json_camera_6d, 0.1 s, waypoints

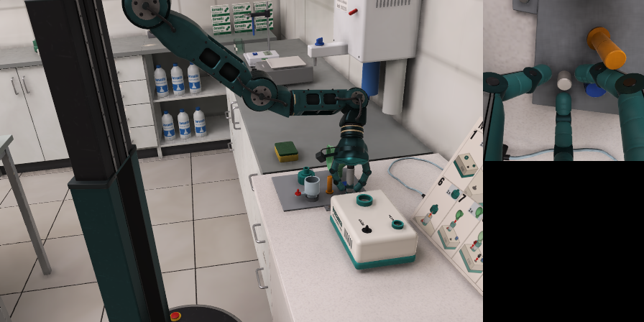R 304 77 1228, 7 88 46, 22 -47 86, 30, tips 0 -23 152, 20 11 153, -20 11 153. Base. Camera 682, -7 -89 -46
{"arm": {"position": [0.304, 0.077, 1.228], "rotation": [-0.972, -0.040, 0.230, 0.222, -0.467, 0.856], "gripper": 0.030, "thumb": [0.000, -0.023, 0.152], "index": [0.020, 0.011, 0.153], "middle": [-0.020, 0.011, 0.153]}, "base": [0.000, 0.000, 0.000]}

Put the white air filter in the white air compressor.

{"arm": {"position": [0.304, 0.077, 1.227], "rotation": [-0.973, -0.033, 0.230, 0.218, -0.465, 0.858], "gripper": 0.013, "thumb": [0.000, -0.015, 0.152], "index": [0.012, 0.007, 0.153], "middle": [-0.012, 0.007, 0.153]}, "base": [0.001, 0.000, 0.000]}
